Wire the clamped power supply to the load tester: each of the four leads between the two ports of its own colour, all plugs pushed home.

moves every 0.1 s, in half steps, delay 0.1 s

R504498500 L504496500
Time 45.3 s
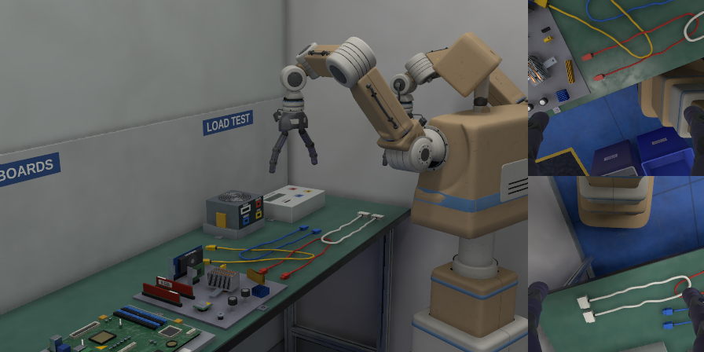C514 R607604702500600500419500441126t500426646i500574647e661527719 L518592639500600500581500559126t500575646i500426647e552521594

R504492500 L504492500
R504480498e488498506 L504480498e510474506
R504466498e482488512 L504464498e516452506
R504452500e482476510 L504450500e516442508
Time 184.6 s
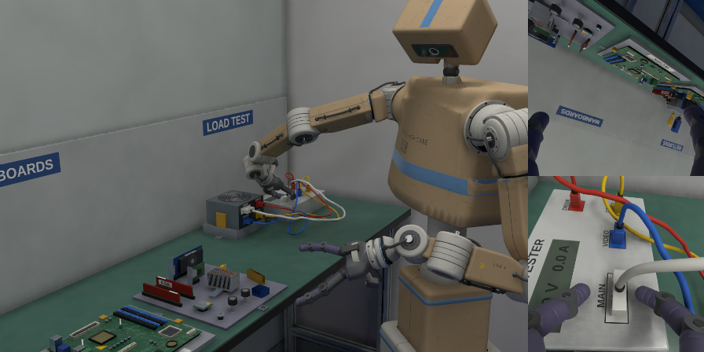C514 R515650757547563561582493443043t500466646i500526646e528573685 L518625529410535526490542410126t500575646i500426647e632624514

R480410454486502510500t500507500
R488402458478504514500t500507500
R500408468472504518500
R514414480468502520500
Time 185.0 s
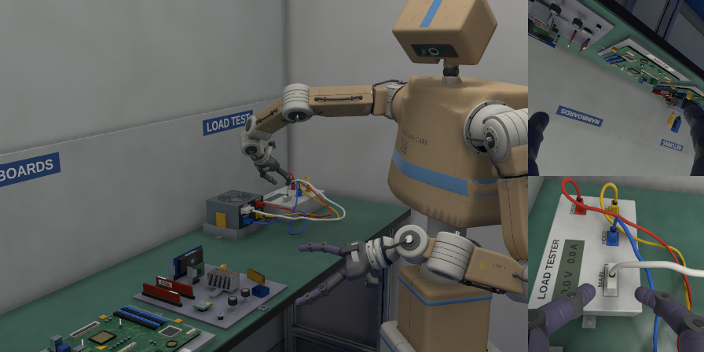C514 R511632749542574552582494443036t500473646i500526646e524554677 L518625529410535526490542410126t500575646i500426647e632624514

R526424488468502520500
R528442494474504516500
R526462500480504512500
R516480502
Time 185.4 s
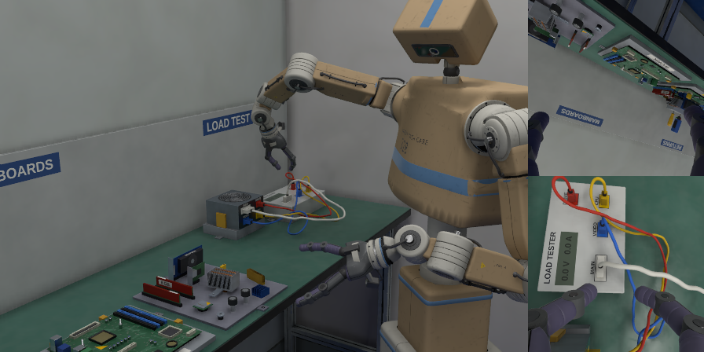C514 R515619746531588535582494443036t500474646i500526646e528533678 L519625529410535526490542410126t500575646i500426647e632624514

R506492500496500502500
hold
hold
hold
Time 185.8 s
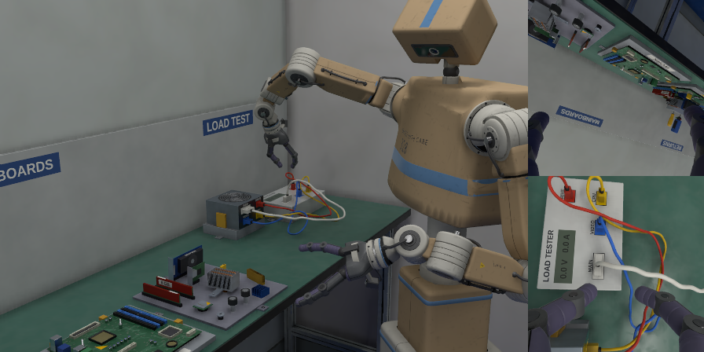C514 R516618746529590532582493443036t500474646i500526646e529529680 L518625529410535526490542410126t500575646i500426647e632624514

hold
hold
hold
hold
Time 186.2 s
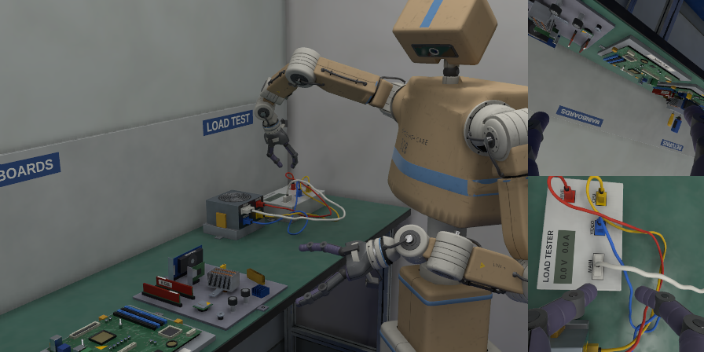C514 R516618746530590532582493443036t500474646i500526646e529529680 L518625529410535526490542410126t500575646i500426647e632624514

hold
hold
hold
hold
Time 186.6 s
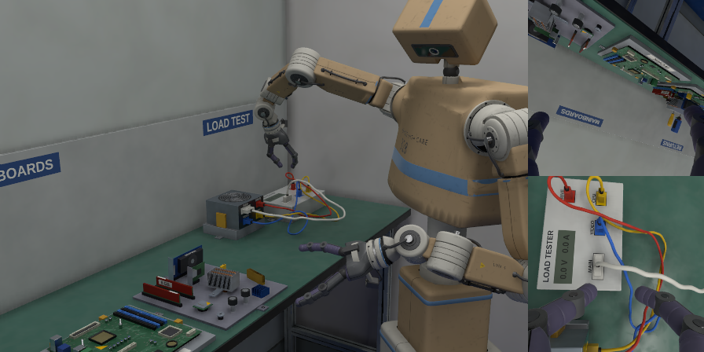C514 R516618746530590532582493443036t500474646i500526646e529529680 L518625529410535526490542410126t500575646i500426647e632624514

done
